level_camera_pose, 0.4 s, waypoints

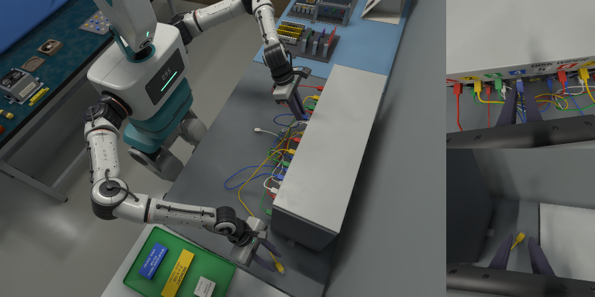R 46 907 122, 50 82 -29, -50 0 -87, 37. L 186 785 601, 37 91 -19, -45 0 -89, 16. Base. Camera 968, -11 85 52, 99 13 0
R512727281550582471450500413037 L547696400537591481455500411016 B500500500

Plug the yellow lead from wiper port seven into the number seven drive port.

R514736279550582472450500413037 L549696399535592481453500412000
